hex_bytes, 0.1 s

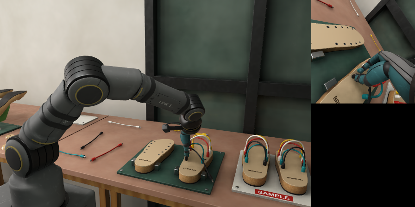R 104 385 802, 5 100 -1, 5 0 100, 2, tips 13 28 105, 13 50 105, 5 37 61. Base. Camera 454, 0 26 97, 100 1 0

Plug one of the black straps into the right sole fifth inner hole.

84A80078C800800800EDC8008008008077EE800801800818800800800
